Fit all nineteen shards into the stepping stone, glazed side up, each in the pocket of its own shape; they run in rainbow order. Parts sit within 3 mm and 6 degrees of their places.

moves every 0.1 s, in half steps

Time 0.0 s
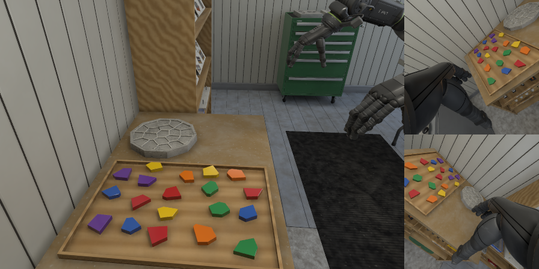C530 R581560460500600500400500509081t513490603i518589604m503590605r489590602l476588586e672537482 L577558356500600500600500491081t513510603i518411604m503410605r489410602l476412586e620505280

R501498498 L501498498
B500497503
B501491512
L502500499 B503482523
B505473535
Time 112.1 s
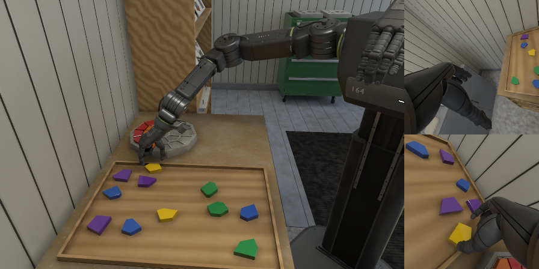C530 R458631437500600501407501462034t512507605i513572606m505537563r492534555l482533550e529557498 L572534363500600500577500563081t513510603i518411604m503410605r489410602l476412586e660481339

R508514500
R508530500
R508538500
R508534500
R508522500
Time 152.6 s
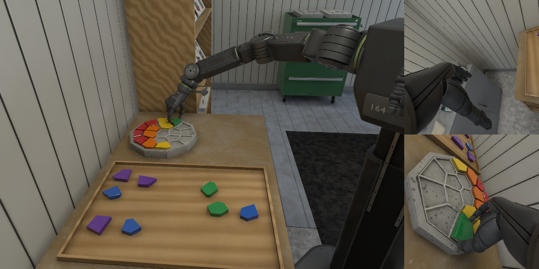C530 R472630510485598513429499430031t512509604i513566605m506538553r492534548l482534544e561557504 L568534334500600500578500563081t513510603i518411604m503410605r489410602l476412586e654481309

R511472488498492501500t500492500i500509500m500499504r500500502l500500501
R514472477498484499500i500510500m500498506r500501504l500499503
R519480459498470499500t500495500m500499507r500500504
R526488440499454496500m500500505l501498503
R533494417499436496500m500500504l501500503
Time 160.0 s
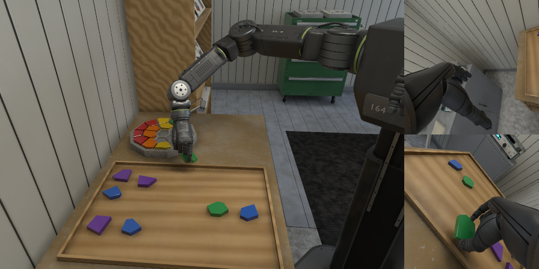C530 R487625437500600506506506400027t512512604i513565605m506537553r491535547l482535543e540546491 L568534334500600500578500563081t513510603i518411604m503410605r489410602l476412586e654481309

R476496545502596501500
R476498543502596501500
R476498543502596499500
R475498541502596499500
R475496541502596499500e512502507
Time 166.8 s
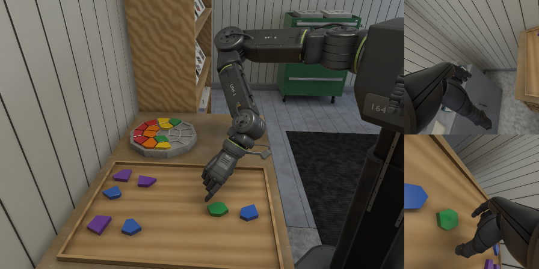C530 R508627394468593518453501412043t512501604i512577605m506537562r492533556l482533550e526548472 L568534334500600500578500563081t513510603i518411604m503410605r489410602l476412586e654481309

R521524473499474502500
R510516486
hold
R504502499500498500500
R504500499
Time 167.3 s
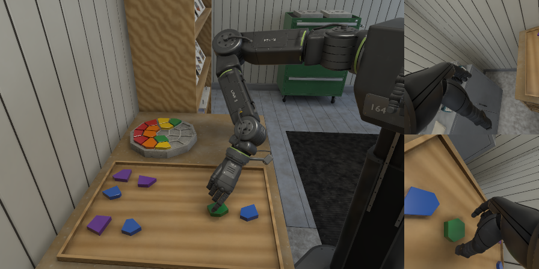C530 R510630390466593514464500407043t512501604i512577605m506537562r492533556l482533550e525549469 L568534334500600500578500563081t513510603i518411604m503410605r489410602l476412586e654481309

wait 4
R502502499
hold
hold
hold
R504516501t500502500i500498500
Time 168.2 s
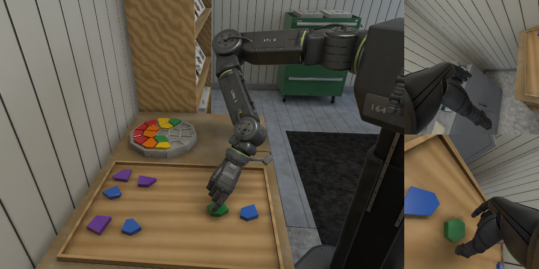C530 R510631390466593514464500407043t512501604i512577605m506537562r492533556l482533550e525549469 L568534334500600500578500563081t513510603i518411604m503410605r489410602l476412586e654481309

R504530501t500505500i500496500
R504538501501500502500i500496500
R504534501t500504500i500496500
R504522501t500504500i500496500
R504512499t500504500i500496500
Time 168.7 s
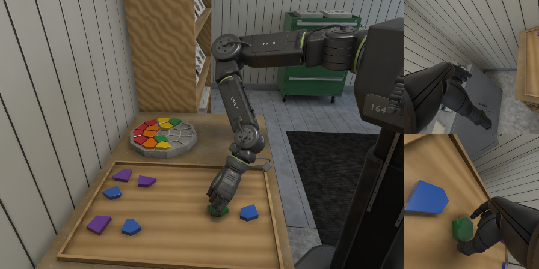C530 R510637390465593514464500407035t512507604i512571605m506537562r492533556l482533550e524553467 L568534334500600500578500563081t513510603i518411604m503410605r489410602l476412586e654481309

Ri500496500
R504502499t500504500i500495500
Rt500504500i500495500
Rt500504500i500495500
Rt501502500i501497500
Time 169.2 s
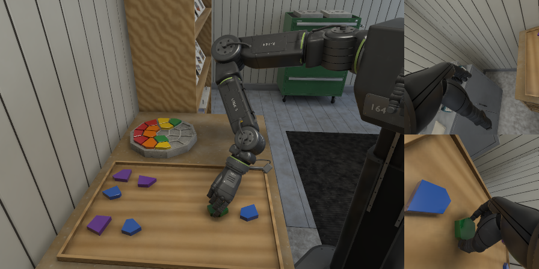C530 R510638390465593514464500407029t512510604i512566606m506537562r492533556l482533550e524553467 L568534334500600500578500563081t513510603i518411604m503410605r489410602l476412586e654481309

Rt501508499i501492499m500500498r500501498l501501499
Rt501513499i501487498m500500497r500500497l501500498
Rt501514499
R502494499t501515498i501485497m500500497r500500498l500500498
R502482499m500500497r500500498l500500498
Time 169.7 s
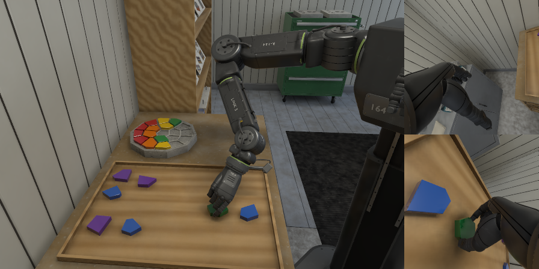C530 R510637390465593514464500407027t513512605i512565605m506537559r492534553l482533547e524553467 L568534334500600500578500563081t513510603i518411604m503410605r489410602l476412586e654481309

R500466506500504500500r500500498
R496450516498508501500m500500497r500500498l501501498
R488442535498520501500
R474442560498534501500m500500498r500500498l500501498e527476554
R460456588497552503500t500515498m500500498r500500498l500500498e533480559
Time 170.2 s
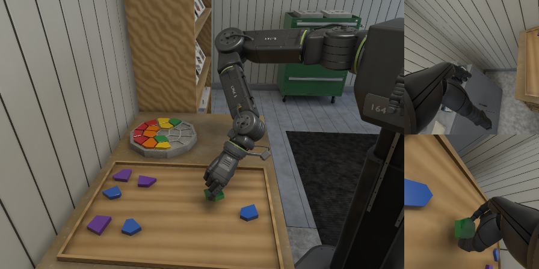C530 R506627397467593517452499412027t513512605i512565605m506537555r492534550l482534545e527549474 L568534334500600500578500563081t513510603i518411604m503410605r489410602l476412586e654481309

R445474613497566503500
R437488630497578505500
R431496643497584505500m500501499r500501499l500501499
R430498647498586507500
R429500649498586507500
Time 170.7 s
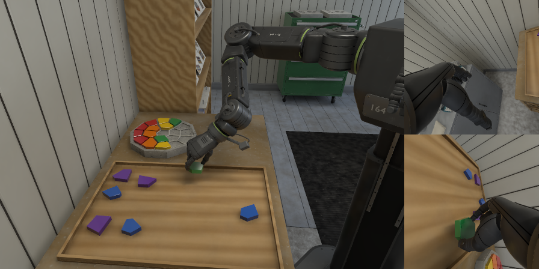C530 R494625421476593529416496446027t512512605i512565605m506538553r492534548l482534543e536548487 L568534334500600500578500563081t513510603i518411604m503410605r489410602l476412586e654481309

R429500649498586507500
R429500649500586508500r499501499
R429498649500588508500
R426498648502588508500
R426498648502588508500
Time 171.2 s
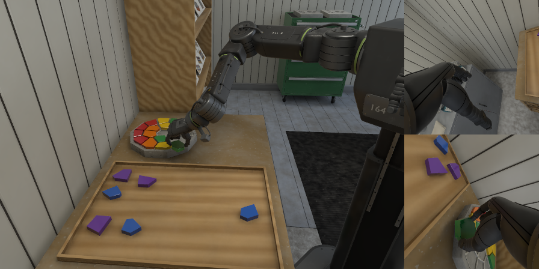C530 R477625455496592538401491510027t512512605i512565605m506538553r491535547l482535543e541547491 L568534334500600500578500563081t513510603i518411604m503410605r489410602l476412586e654481309

R429498649504586507500e468498472
R431498644504582507500
R435496635504576507500
R445498613504566507500
R460502588504552505500
